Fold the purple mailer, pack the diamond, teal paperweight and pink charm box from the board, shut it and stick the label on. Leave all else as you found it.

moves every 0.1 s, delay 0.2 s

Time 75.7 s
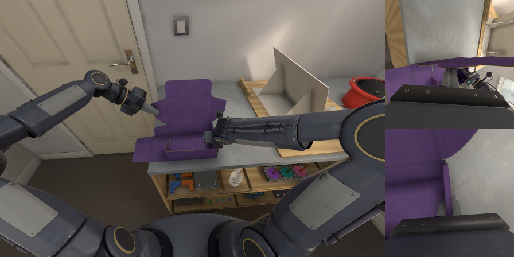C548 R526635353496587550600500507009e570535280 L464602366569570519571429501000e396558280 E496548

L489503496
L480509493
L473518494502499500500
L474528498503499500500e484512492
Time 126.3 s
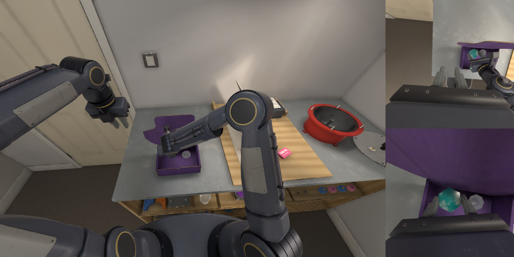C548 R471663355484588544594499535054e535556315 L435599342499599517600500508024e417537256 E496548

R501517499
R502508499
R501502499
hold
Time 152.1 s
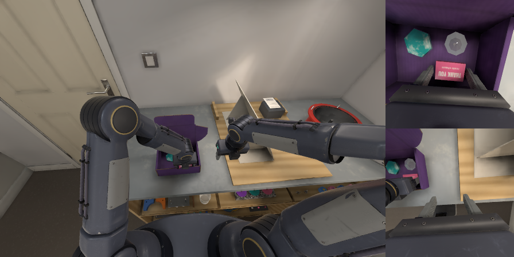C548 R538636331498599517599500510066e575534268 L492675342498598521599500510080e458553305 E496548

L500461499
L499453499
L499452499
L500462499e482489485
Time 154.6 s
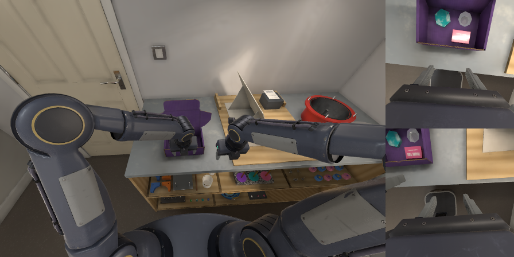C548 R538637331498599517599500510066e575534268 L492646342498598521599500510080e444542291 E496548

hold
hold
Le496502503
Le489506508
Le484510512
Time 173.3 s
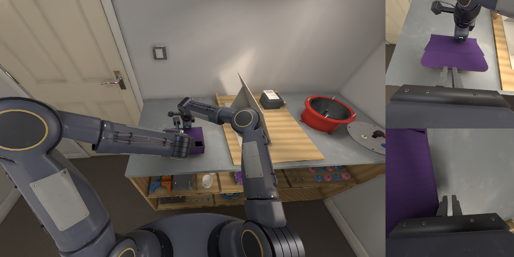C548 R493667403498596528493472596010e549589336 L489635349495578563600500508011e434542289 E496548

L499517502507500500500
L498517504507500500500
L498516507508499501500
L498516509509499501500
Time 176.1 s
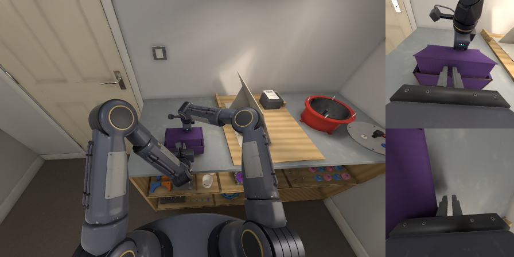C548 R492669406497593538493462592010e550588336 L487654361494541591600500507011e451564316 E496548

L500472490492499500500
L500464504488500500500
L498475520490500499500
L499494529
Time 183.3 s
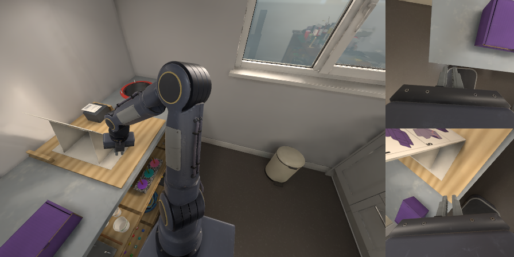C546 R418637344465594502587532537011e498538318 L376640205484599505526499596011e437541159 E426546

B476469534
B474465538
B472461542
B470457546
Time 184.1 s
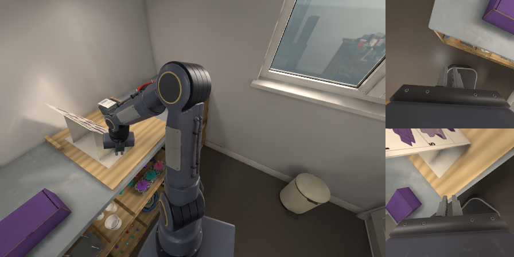C546 R417637344465594502587532537011e497538316 L376639205483599505526500596011e433541158 E426546

B460444561
B458440565
B458440565
B455436568
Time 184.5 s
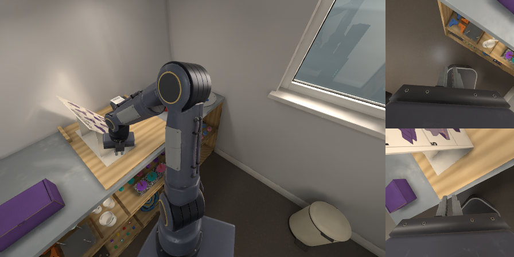C546 R417637344465594502587532537011e497538316 L376640205483598505526500596011e432541158 E426546

B455436569
B455436569
B456436568
B455435569
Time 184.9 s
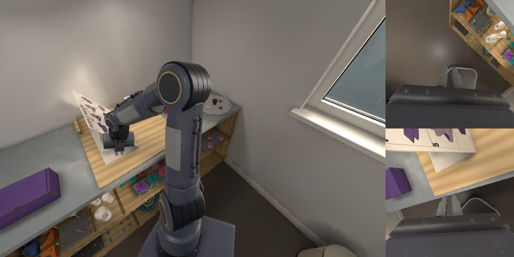C546 R417637344465594502587532537011e496538316 L376639205483598505526500596011e431541158 E425546

B455435569
B455436569
B456437567
B457439566
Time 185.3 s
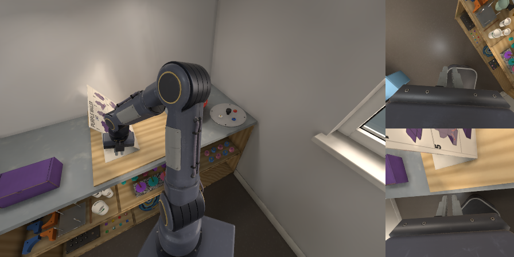C546 R417637344465594502587532537011e498538319 L376640205484599505526499596011e437541159 E426546

B458440565
B459442563
B460444560
B462448556
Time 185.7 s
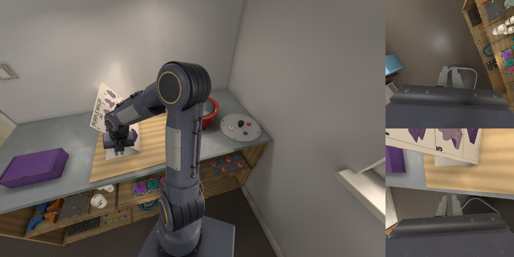C546 R417637344465594502587532537011e497538316 L376640205483598505526499596011e432541158 E425546

B464450555
B467454550
B468455548
B471460543
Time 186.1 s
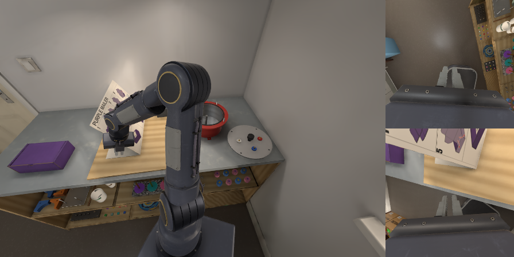C546 R417637344465594502587532537011e497538318 L376639205483598505526500596011e436541158 E425546

B474465539
B477469535
L500500499 B480473530
B482477526
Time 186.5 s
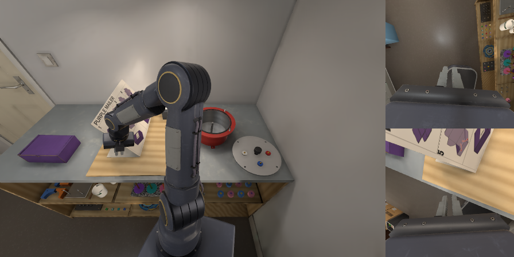C546 R417637344465594502587532537011e497538317 L376639205483598505526500596011e434541158 E425546

B485481521
B488485517
B492489511
B495494507
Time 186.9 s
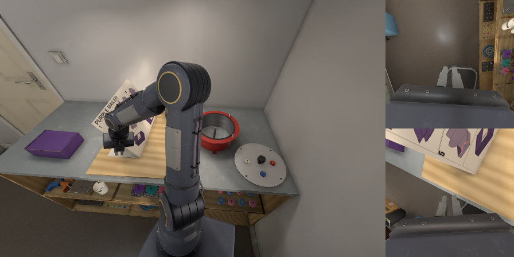C546 R417637344465594502587532537011e497538318 L376639205483598505526500596011e435541158 E425546

hold
B500499501
B500499501
B499498502
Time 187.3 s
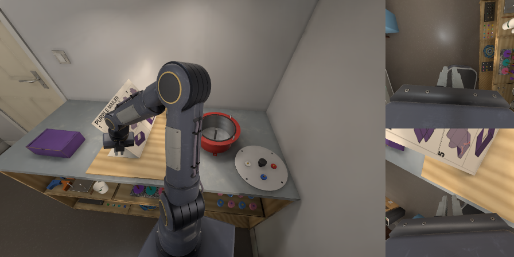C546 R417637344465594502587532537011e498538318 L376640205483598505526500596011e436541158 E425546

B497497503
B497496504
B496495505
B496495506
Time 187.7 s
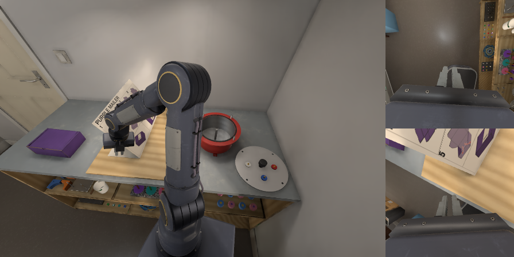C546 R417637344465594502587532537011e498538318 L376640205484599505526500596011e437541159 E426546

B496495506
B495494507
B495493508
B494492509
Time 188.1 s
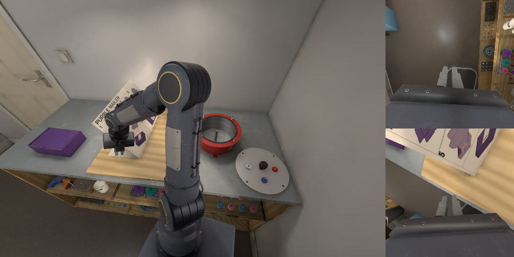C546 R417637344465594502587532537011e498538318 L376640205483598505526500596011e436541158 E425546

B494492508
B493492508
B493492509
B493491510
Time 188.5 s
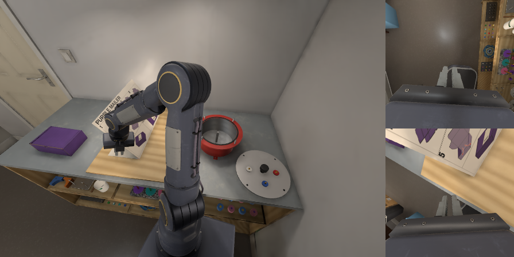C546 R417637344465594502587532537011e498538318 L376640205483598505526500596011e437541158 E426546

B494491510
B493491510
B493491510
B493491510
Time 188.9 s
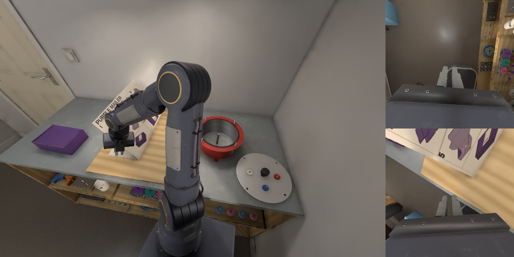C546 R417637344465594502587532537011e498538318 L376640205483598505526500596011e437541159 E425546

B493491510
B493491510
B493492510
B494492510
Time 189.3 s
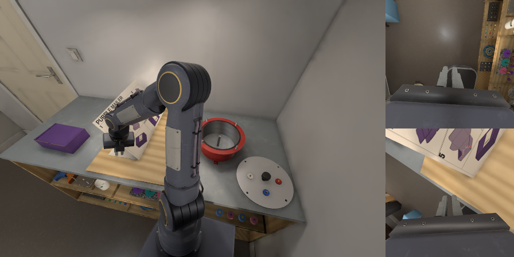C546 R417637344465594502587532537011e498538318 L376640205483599505526500596011e436541158 E426546

B494492509
B494492508
B495493507
B495494507
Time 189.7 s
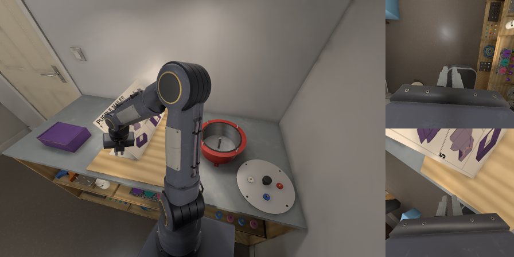C546 R417637344465594502587532537011e498538318 L376640205483599505526500596011e436541158 E426546

B496495507
B496495506
B496495505
B497496504
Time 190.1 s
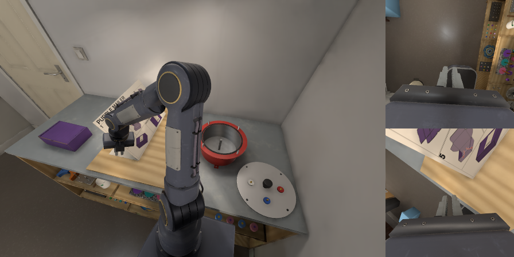C546 R417637344465594502587532537011e498538318 L376640205483598505526500596011e436541159 E425546

B498497503
B498498502
B498499502
hold
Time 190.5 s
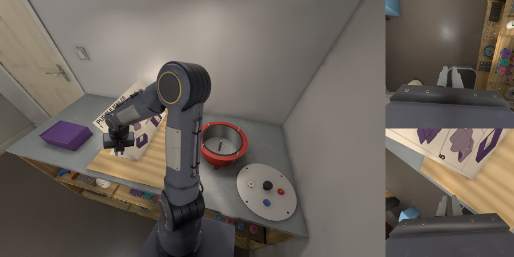C546 R417637344465594502587532537011e498538318 L376639205483598505526500596011e436541158 E425546

hold
hold
hold
hold
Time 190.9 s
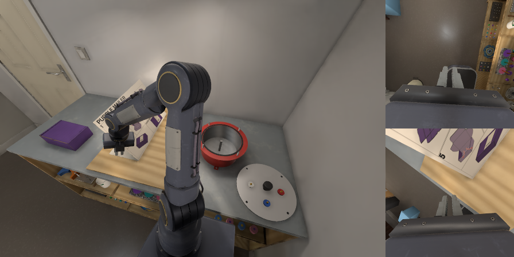C546 R417637344465594502587532537011e498538318 L376640205483599505526500596011e437541159 E425546

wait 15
R508500508500502502521
R516501518500504504500
R525502530499506507500
R531503537499507508500
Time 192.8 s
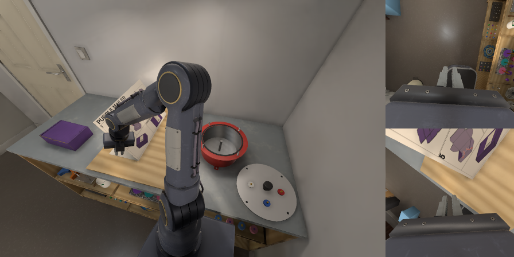C546 R417637344465594502587532537011e498538318 L376640205483599505526500596011e437541159 E425546

R535503542499508509500
R536503543499508510500
R535503543499508510500
R536503544499508510500
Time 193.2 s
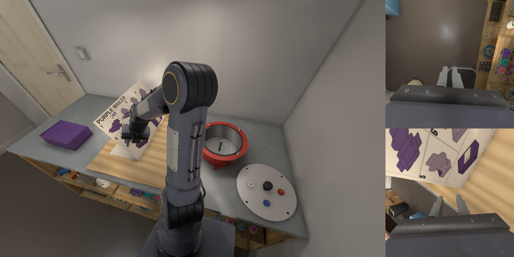C546 R428639357456590505587541529032e501537315 L376640205483599505526500596011e437541159 E425546

R536503544500509510500
R537503544500509510500
R536503544499509510500
R536502544499508510500
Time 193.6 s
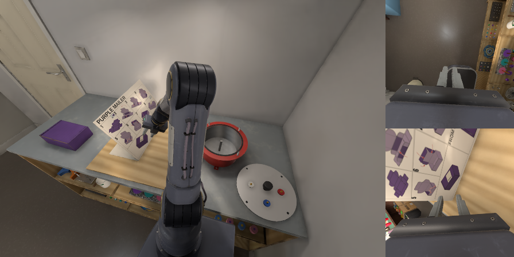C546 R444640377444582510582555516032e501539320 L376640205483599505526500596011e436541158 E426546

R536502543499508509500e512518526
R537502544499509509500
R537503544499509510500
R536503544500509510500
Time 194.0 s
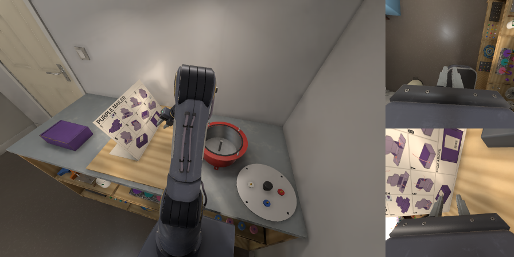C546 R458642395434574515575566506032e504545330 L376640205483599505526500596011e436541158 E425546

R536503543500509510500
R537502544499509510500
R537502544499509510500
R537502544499509509500
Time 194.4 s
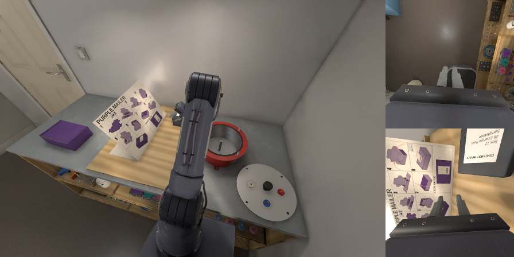C546 R473643414427564523565575496032e510555340 L376639205483599505526500596011e436541158 E425546

R537502544499509509500
R537502543500509510500
R536502542500509510500
R533502539500508509500
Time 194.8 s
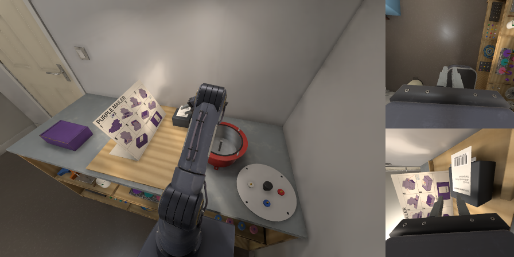C546 R488644432423555531554583487032e518569350 L376639205483598505526500596011e436541158 E425546

R526500531500506507500
R519500522500505505500
R510498511
hold
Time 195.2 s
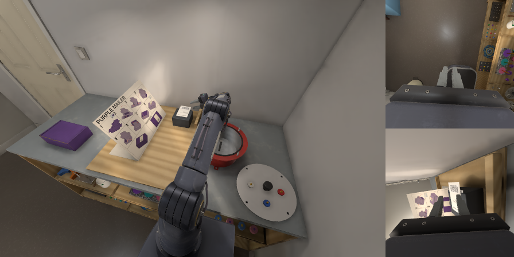C546 R501646448420546539541589481032e525588357 L376639205483598505526500596011e436541158 E426546

R500498500
hold
hold
hold
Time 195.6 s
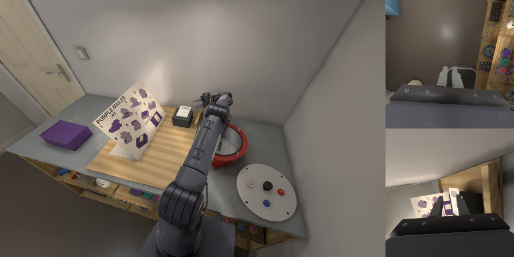C546 R504646452420544541539590480032e526593358 L376639205483598505526500596011e436541158 E426546

hold
R500498498
hold
R500498498
R500499498
hold
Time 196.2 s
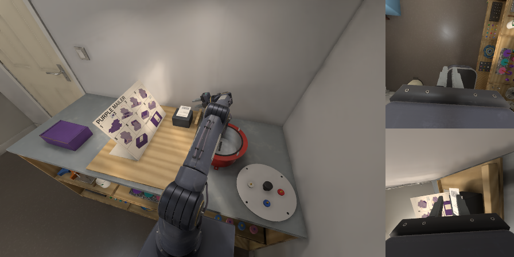C546 R504646451420544541539590480032e526592358 L376639205483598505526500596011e436541158 E425546

hold
R496508501500501500500
R492516504
R488520505
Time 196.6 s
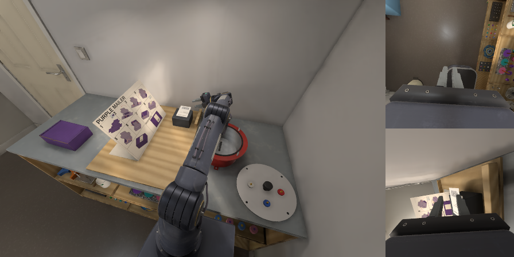C546 R504646451420544541539590480032e526592358 L376639205483598505526500596011e436541158 E426546

R488516506500501500500
R488511506
R487508506
R488508506
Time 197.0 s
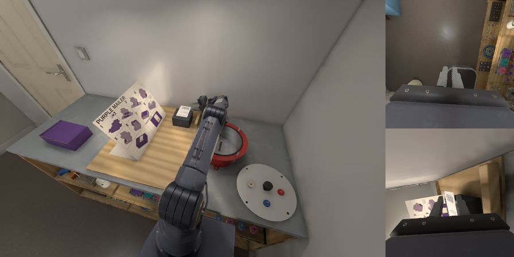C546 R499653454421544542539590479032e524596360 L376639205483598505526500596011e436541158 E425546

R488507506
R493503503
hold
hold
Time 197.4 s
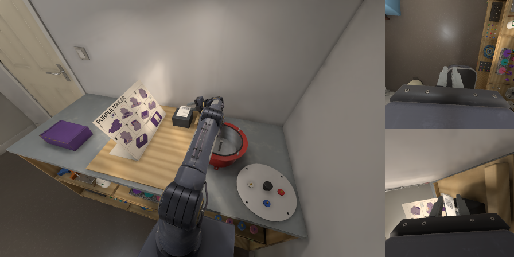C546 R494657457421544542539590479032e521601362 L376639205483598505526500596011e436541158 E425546

hold
R500499499500500500468
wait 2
R501499499
R499494499501500501500
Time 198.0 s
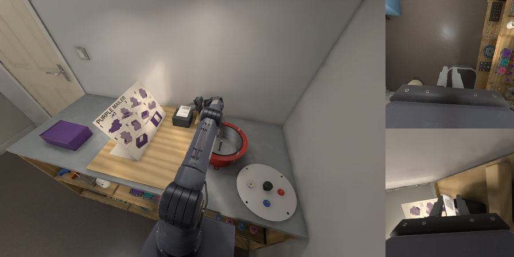C546 R493657457421544542539590479032e521601362 L376639205483598505526500596011e436541158 E425546

R501495499
hold
hold
R501500498
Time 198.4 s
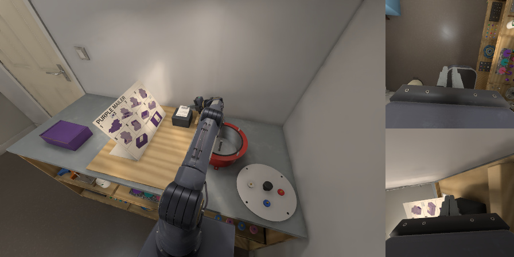C546 R493656457420542543538591481000e521601362 L376639205483598505526500596011e436541158 E425546

R501493498
R501484498
R502473498
R505467498
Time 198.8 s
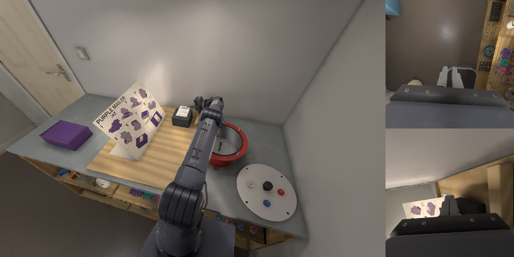C546 R493656457420543542538590480000e521601362 L376639205483598505526500596011e436541158 E425546

R510460494
R513455487500499500500
R503460473501496502500
R488469461502493504500
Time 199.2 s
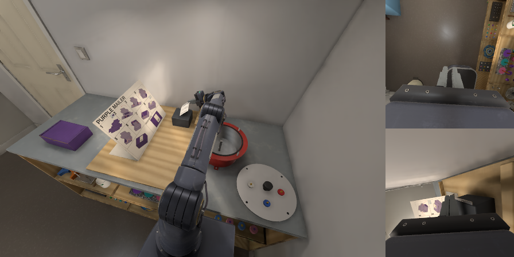C546 R495643456421544542539590479000e521592360 L376639205483599505526500596011e436541158 E425546

R474482453502491505500
R466488450502489505500
R463493449502488505500
R463493451503488505500
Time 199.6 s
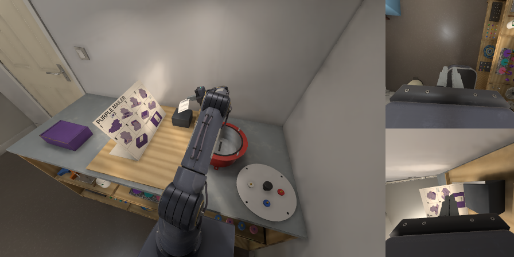C546 R492631443416539537536592484000e522575352 L376639205483598505526500596011e436541158 E425546

R463494451503488506500
R463493450502488506500
R464493450502489505500
R464493450503489505500
